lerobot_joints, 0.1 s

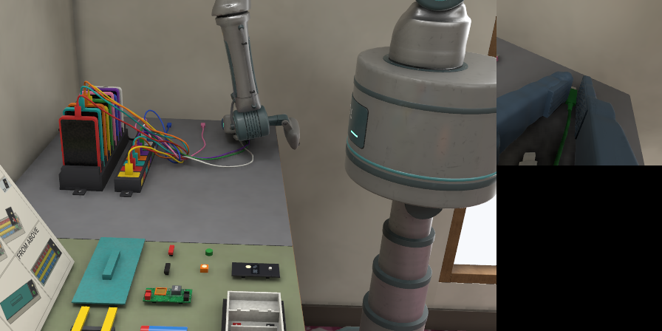R joints 13 81 111 -110 75 7, 402 -319 18, 5 -94 -32, -99 -8 9, 10. Torso joints 325. Base. Camera 444 1160 539, -4 -91 -40, -100 2 4
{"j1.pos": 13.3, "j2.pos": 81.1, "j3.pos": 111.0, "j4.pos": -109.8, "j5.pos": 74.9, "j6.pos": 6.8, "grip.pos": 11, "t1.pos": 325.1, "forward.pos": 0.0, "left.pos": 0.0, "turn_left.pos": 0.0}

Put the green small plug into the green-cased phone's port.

{"j1.pos": 13.3, "j2.pos": 81.2, "j3.pos": 111.1, "j4.pos": -109.8, "j5.pos": 74.5, "j6.pos": 6.6, "grip.pos": 0, "t1.pos": 324.9, "forward.pos": 0.0, "left.pos": 0.0, "turn_left.pos": 0.0}
